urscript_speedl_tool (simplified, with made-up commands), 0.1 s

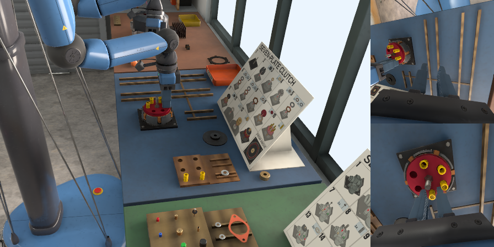R -39 627 1033, 0 100 0, -16 0 99, 22. L -99 534 1238, -3 94 -34, 7 34 94, 24. Base. Camera 697, 3 57 82, 100 -4 0

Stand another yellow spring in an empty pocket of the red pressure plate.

right: speedl(in_tool([-0.002, 0.000, -0.037, 0.00, 0.00, 0.00]), a=5)
right: rq_move(182)
left: speedl(in_tool([0.000, 0.000, 0.000, 0.00, 0.00, 0.00]), a=5)
left: rq_move(190)
set_base([0.000, 0.000, 0.00])
